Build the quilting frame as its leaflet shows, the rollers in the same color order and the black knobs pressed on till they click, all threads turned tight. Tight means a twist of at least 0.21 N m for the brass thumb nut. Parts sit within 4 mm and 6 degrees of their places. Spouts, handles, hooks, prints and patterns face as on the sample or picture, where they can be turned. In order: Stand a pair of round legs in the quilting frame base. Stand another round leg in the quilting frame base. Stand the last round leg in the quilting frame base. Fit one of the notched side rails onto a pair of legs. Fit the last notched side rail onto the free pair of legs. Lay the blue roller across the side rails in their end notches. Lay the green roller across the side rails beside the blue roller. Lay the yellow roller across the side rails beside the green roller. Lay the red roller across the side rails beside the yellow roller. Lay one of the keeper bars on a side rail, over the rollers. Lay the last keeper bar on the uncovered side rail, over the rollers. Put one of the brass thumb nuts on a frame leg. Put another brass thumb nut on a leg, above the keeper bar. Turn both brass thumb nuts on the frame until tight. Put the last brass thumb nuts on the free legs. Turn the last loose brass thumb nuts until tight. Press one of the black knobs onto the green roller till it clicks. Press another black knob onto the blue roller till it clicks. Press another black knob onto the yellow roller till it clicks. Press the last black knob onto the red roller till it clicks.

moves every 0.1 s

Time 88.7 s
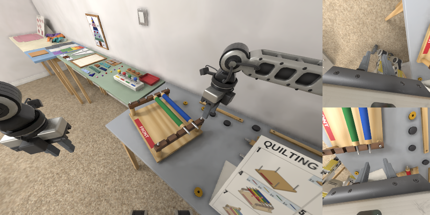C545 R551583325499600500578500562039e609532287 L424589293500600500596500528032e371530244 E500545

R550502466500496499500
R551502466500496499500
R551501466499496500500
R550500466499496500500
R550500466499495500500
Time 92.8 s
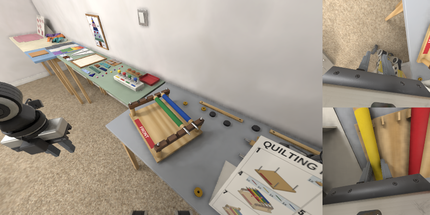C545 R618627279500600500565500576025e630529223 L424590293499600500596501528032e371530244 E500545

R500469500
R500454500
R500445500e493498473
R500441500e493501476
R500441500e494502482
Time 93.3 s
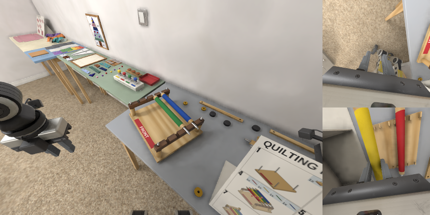C545 R618603279500600500565500576025e627527211 L424589293499600500596501528032e371530244 E500545

R500441501
R499441501
R498441501
R494443503e503504510
R482450511500501500500
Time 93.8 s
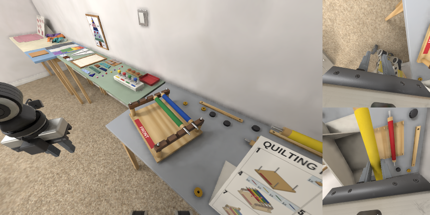C545 R617571280500600500565500576025e626528209 L424589293499600500596501528032e371530245 E500545

R468461519500502500500
R456478525500503501500
R450492528500504501500
R448498529500504500500
R448500529500504500500
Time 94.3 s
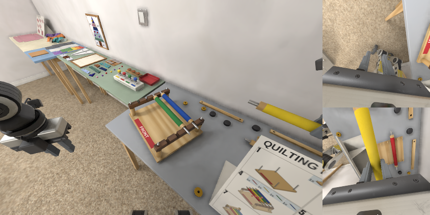C545 R595559293500600500569500572025e631527235 L424589293499600500596501528032e371530244 E500545

R448500528500504501500
R448500529500504501500e486498561
R449500529500504500500
R449499529500504500500
R448499528500504501500e470494554
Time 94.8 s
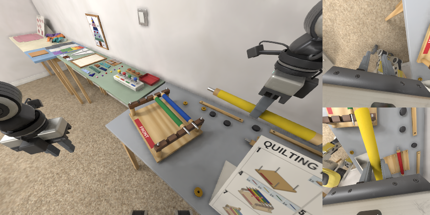C545 R567560309500600499574500567025e622527269 L424589293499600500596501528032e371530244 E500545

R447500528501504501500e466489549
R448499529501503500500e463489545
R448499529501503500500e459487541
R448500529500504500500e458484535
R449500529500504500500e455486531
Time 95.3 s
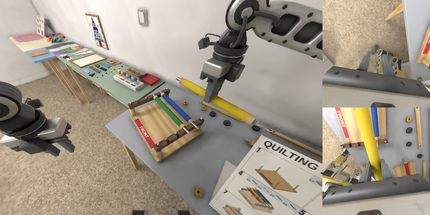C545 R539560325500600499579500561025e601520293 L424589293499600500596501528032e371530244 E500545

R448499529501504501500
R448499529501504501500
R449500529501503500500
R450504529501503500500
R454516526501503501500
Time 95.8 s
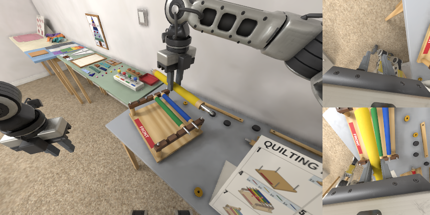C545 R511560340501600499583500556025e573517306 L424589293499600500596501528032e371530244 E500545

R462531522500503501500
R477545514
R490554507
R499558503501500501500
R501557501
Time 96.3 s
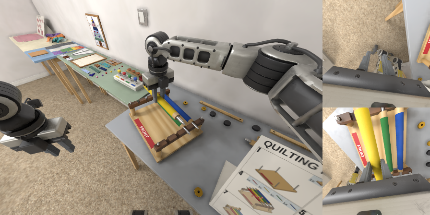C545 R499584347500600499585500553025e561529309 L424589293499600500596501528032e371530244 E500545

R501547500
R500535500
R500518500
R500505500
hold
hold
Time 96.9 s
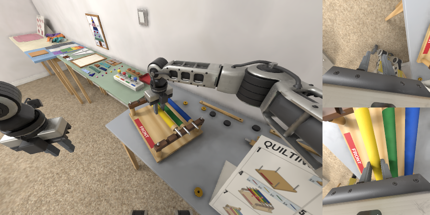C545 R499600347500600500585500553025e560537309 L424589293499600500596501528032e371530244 E500545

R501509500
R501517500500501500500
R500518500
R500512501
R500506500
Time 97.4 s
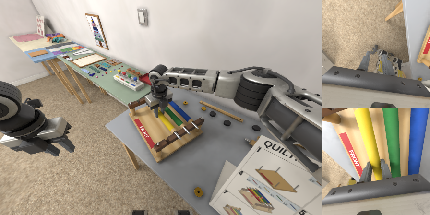C545 R500607347500600500585500553025e560541308 L424589293499600500596501528032e371530244 E500545

R500502500
hold
hold
R500500500500500500514
hold
hold
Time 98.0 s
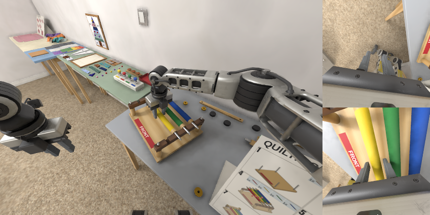C545 R500607347500600500585500553039e560541308 L424589293499600500596501528032e371530244 E500545

hold
R500492500
R501477500
R511468496500499500500
R529469490500498499500
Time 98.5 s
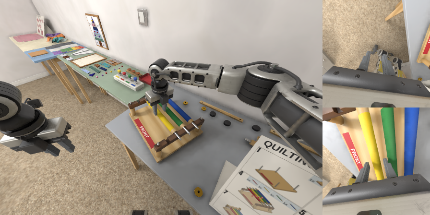C545 R502599346500600500585500553039e563537309 L424589293500600500596500528032e371530244 E500545

R544479485500497500500
R552490482500497500500
R556498481499497500500
R557501480499496500500
R557501480499496500500
